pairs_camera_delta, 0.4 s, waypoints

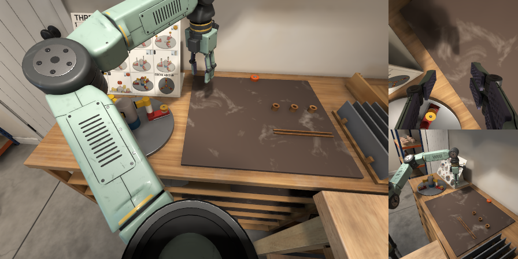R 27 -205 605, 5 58 81, 80 46 -38, 54. Camera 1338, 0 -63 -78

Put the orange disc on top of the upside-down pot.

position x=+141 y=-47 z=+70 rotation rx=+4.2 ry=-6.9 rz=-12.1
